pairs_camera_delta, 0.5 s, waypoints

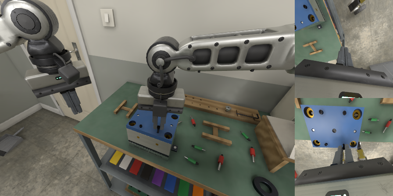R 35 81 366, 0 80 59, 99 8 -12, 9. L -198 29 336, 0 80 60, -82 34 -45, 0. Base. Head 11 36. Camera 445, 0 -80 -59

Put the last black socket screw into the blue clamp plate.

R: position x=+0 y=+6 z=+4 grip=-9 | L: grip=+5 | base forward=+0 left=+0 turn_left=+0.0 | head pan=-0.1 tilt=+0.0
